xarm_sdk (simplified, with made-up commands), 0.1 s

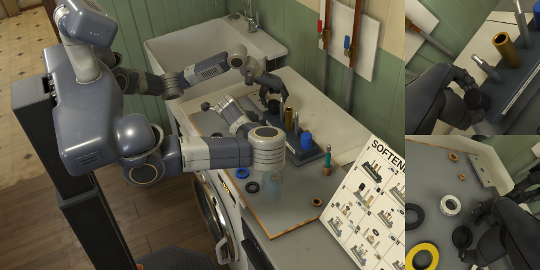R 470 78 896, 0 0 -100, 77 64 0, 51, tips 15 14 125, 24 80 125, 6 80 125, -10 40 66, -21 39 59. L 614 111 954, 0 1 -100, -93 37 1, 34, tips 16 -22 124, 23 -71 125, 6 -72 125, -10 -40 63, -21 -39 57. Base. Camera 44 -940 1839, 20 74 -64, 92 -37 -15
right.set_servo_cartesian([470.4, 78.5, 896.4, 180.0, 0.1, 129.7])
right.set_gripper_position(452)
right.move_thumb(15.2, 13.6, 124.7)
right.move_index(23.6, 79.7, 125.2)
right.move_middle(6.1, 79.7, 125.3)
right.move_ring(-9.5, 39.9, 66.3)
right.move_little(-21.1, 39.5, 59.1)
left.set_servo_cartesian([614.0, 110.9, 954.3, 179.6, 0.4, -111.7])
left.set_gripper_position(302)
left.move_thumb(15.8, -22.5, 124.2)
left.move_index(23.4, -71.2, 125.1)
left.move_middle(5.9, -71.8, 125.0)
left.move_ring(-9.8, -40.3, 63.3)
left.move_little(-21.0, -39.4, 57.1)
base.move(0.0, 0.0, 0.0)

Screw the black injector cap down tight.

right.set_servo_cartesian([470.4, 78.8, 896.5, 180.0, 0.1, 129.7])
right.set_gripper_position(455)
right.move_thumb(14.8, 13.3, 124.2)
right.move_index(23.4, 80.2, 125.0)
right.move_middle(6.1, 80.6, 125.3)
right.move_ring(-9.6, 39.9, 66.4)
right.move_little(-21.8, 39.6, 58.6)
left.set_servo_cartesian([615.1, 112.2, 954.5, 180.0, 0.0, -138.7])
left.set_gripper_position(171)
left.move_thumb(14.8, -29.5, 123.2)
left.move_index(23.4, -67.2, 125.1)
left.move_middle(5.9, -67.8, 125.0)
left.move_ring(-9.8, -40.3, 62.3)
left.move_little(-21.0, -39.4, 56.1)
